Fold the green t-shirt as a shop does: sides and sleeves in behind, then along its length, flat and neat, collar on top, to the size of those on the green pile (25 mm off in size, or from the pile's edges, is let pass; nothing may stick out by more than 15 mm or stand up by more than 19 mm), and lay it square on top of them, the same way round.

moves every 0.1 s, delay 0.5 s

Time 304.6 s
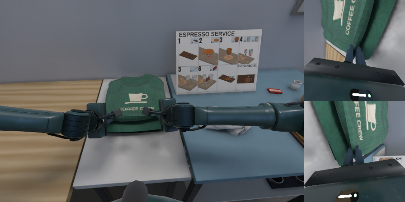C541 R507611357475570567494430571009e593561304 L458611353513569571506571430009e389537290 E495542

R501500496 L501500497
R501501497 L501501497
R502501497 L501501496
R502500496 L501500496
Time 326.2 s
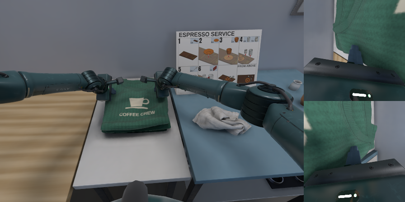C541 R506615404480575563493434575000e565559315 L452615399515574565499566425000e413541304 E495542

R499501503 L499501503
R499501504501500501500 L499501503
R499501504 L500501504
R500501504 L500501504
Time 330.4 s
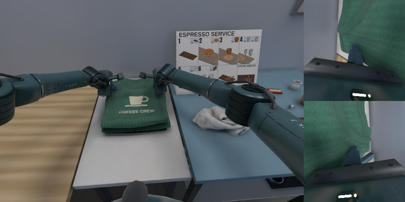C542 R504614412480574565493433574000e556559315 L452614407515574566499567425000e419546306 E495542

R516490496499502497500 L490491492499500501500
R520493495500502497500 L488493490499499501500e488486495
R520493495500502497500 L488492490499499501500
R520492495499503497500 L488492490499499501500
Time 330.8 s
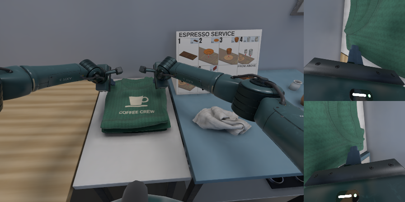C541 R505607411480574565493433574000e559556316 L451606407515573566499567426000e416541305 E495542

R518493496 L489493490499499501500
R511497497500501499500 L493496494
R504499499500501499500
hold
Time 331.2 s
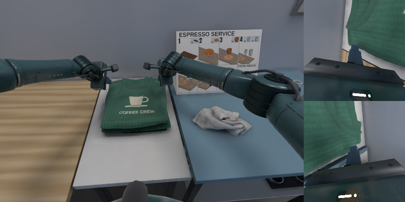C541 R512602409484575565492434575000e565553316 L447602403513574566499567425000e411536303 E495542

hold
R502503502 L503501495499500501500
R504507504 L506500490498500501500
R505509505500501499500 L507500488498500500500
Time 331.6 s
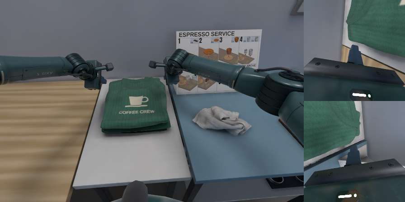C541 R517600408488575565493434575000e571551315 L443600400512575565499566425000e406532301 E495542

R505509505 L506500488498500500500
R502509503 L505500488497500500500
R501510501 L505500488
R500511501 L505501488498500500500
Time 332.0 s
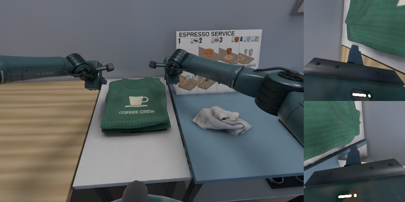C541 R518601408489576565493435575000e571551315 L444600398511576564499565424000e406531301 E495542

R500511502 L504501487497499500500
R500511501 L505500488497500500500
R500511501 L505499488498500500500
R499510501 L505500488498500500500
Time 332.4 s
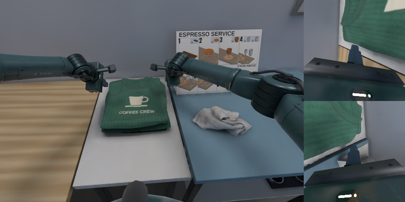C541 R520605410490576565493435575000e569553315 L447600393511578562499562422000e404528300 E495542

R499509501 L504500488498500500500
R501506501 L503500493
L501500498
hold
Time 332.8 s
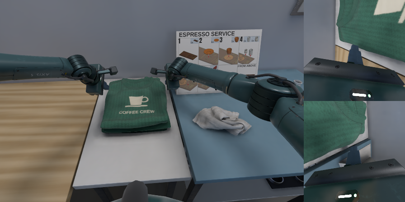C541 R520610411490576565493435575000e568555315 L449600388511580559499560420000e403527299 E495542

hold
R500500500 L500501499499500500500
L501502497498500500500
L502503496497500500500
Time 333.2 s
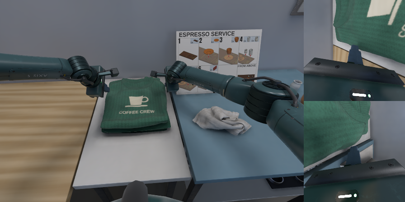C541 R520613411490576565493435575000e566557315 L450600384511581558499558419000e402525298 E495542

L502504495497500500500
L501504495498500500500
L501504495498500500500
L501504495497500500500
L502504495497500500500e502496500
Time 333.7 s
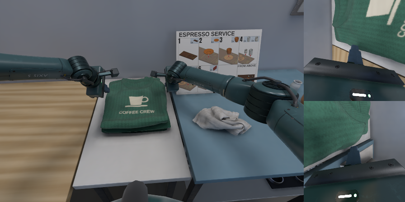C541 R520613411490576565493435575000e566557315 L451600383511582556499557418000e402525298 E495542

L502503495498500500500e502498501
L502503495498501500500e500500500
L500505496498500500500
L500505498499500500500
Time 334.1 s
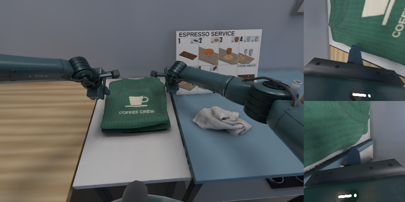C541 R520613411490576565493435575000e566557315 L451602381511584553499553415000e402526298 E495542

L500506500
L500506500
L500506500
L500505500
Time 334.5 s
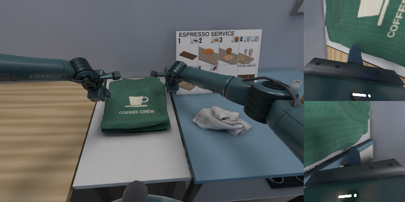C541 R520613411490576565493435575000e566557315 L452604379511586550499550414000e403525298 E495542

L500505500
L500506499
L500506499
L501505500
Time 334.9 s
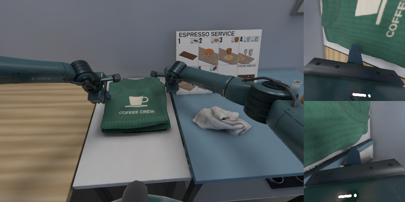C541 R520613411490576565493435575000e566557315 L452607378511586549499550413000e403527299 E495542

L501505500
L500506500
L499506500
L500506500
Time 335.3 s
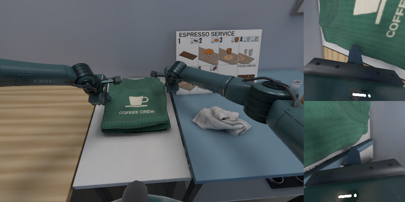C541 R520613411490576565493435575000e566557315 L452609378511586549499550413000e403528299 E495542

L500506499
L500506499
L500505500
L500505500
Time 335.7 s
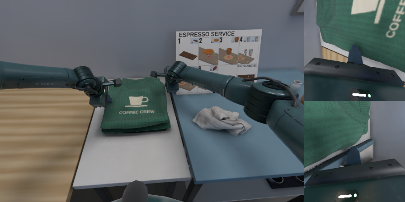C541 R520613411490576565493435575000e566557315 L452611378511586549499550413000e404530299 E495542

L500506500
hold
hold
hold
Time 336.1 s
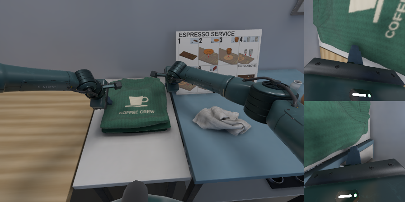C541 R520613411490576565493435575000e566557315 L452614378511586549499550413000e404531300 E495542

R498501500
R496501500500499501500
R494500499500498502500
R494500499500498502500
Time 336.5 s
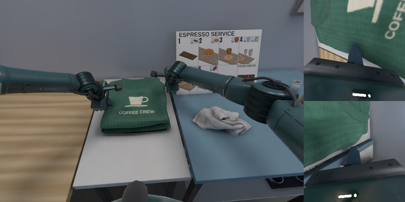C541 R520613411490576565493435575000e566557315 L452615378511586549499550413000e404532300 E495542

R494500499499498502500
R493500499499498502500
R493500500500498502500
R493501499500498503500
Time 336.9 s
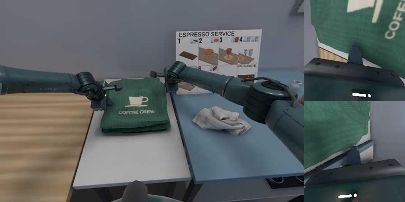C541 R519613411489575565493434575000e566557315 L452615378511586549499550413000e404532300 E495542

R494500499499498503500
R494500499499498502500
R493500500500498502500
R493501499500498502500
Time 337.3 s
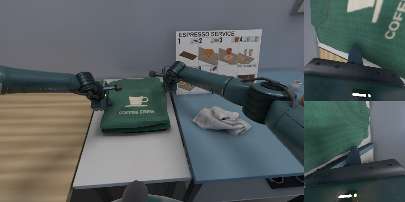C541 R516613411484575564493435575000e566557315 L452615378511586549499550413000e404532300 E495542

R494500499499498502500
R494500499499498502500
R494500499500499502500
R494501499500498502500
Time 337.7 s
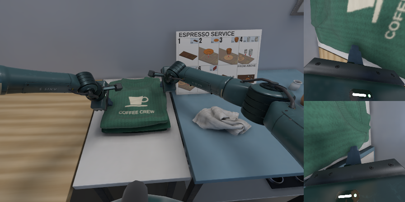C541 R513613410480575563493435576000e565558315 L452615378511586549499550413000e404532300 E495542

R494501499499498502500
R494501500499498502500
R493500499500498502500
R493500499500498502500
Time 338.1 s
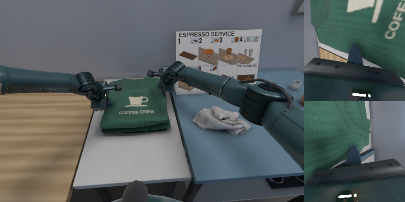C541 R510613410476575562493435576000e564558315 L452615378511586549499550413000e404532300 E495542

R494500499499498503500
R493500499499498503500
R495500500
hold
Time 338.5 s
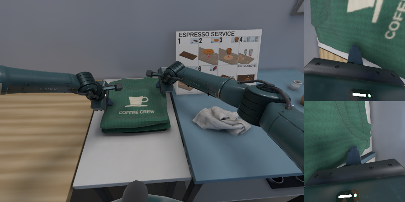C541 R508613410472574560492435576000e563559315 L452615378511586549499550413000e404532300 E495542

L500501500
hold
hold
hold
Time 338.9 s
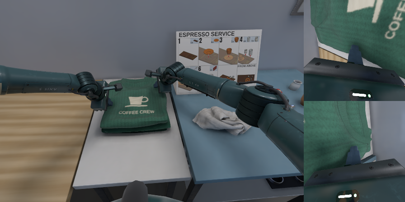C541 R505613409467574559493436576000e562560315 L452615378511586549499550413000e404532300 E495542

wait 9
R504500500500501499500
R508500500500502498500
R510499500501503497500
R509499499501503497500
R509499499500502497500
R510500500500502496500
